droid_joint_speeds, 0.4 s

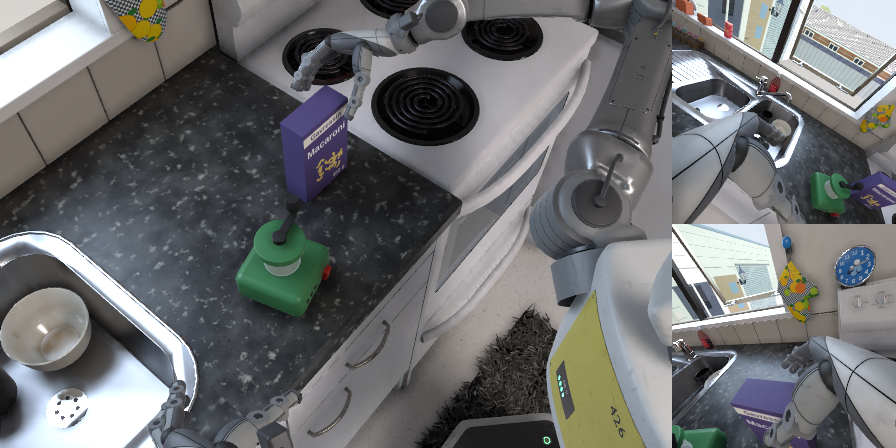R joints 94 144 -107 116 -55 27 -149, 409 -557 1087, 52 53 -67, 71 -70 0, 89, tips 10 -2 134, 25 103 136, 6 105 135, -11 105 131. L joints 67 38 -18 126 78 -88 104, 544 -7 1211, -25 -79 -56, -96 15 22, 104, tips 9 10 133, 25 -112 135, 7 -113 135, -11 -113 131. Torso joints 639. Camera 457 252 1882, -5 -57 -82, -100 9 -1

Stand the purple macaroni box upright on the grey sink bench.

[-0.01, -0.09, -0.25, 0.07, -0.11, -0.29, 0.03, 0.34, 0.004, 0.019, 0.001, 0.000, -0.021, 0.001, 0.000, -0.020, 0.000, 0.000, -0.019, 0.000, 0.00, 0.00, 0.00, 0.00, 0.00, 0.00, 0.00, 0.00, 0.000, 0.000, 0.000, 0.000, 0.000, 0.000, 0.000, 0.000, 0.000, 0.000, 0.000, 0.000, 0.000]
